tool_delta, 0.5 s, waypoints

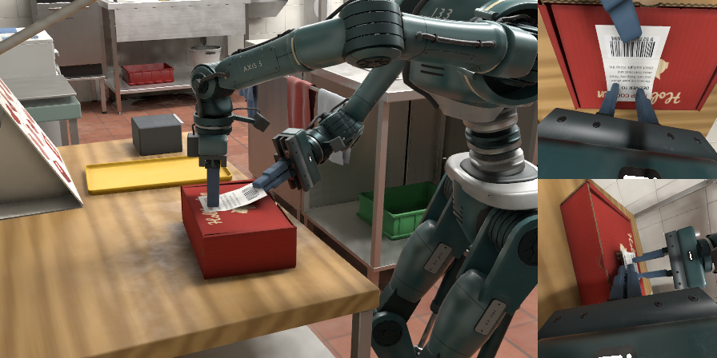R -15 425 1137, -70 31 -65, -33 -94 -9, 3. L -101 436 1113, -3 100 -1, 6 -1 -100, 30. Base. Camera 523, 0 34 94, 100 0 0

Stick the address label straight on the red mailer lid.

R500500486500500501509 L500500506500500500500 B500500500
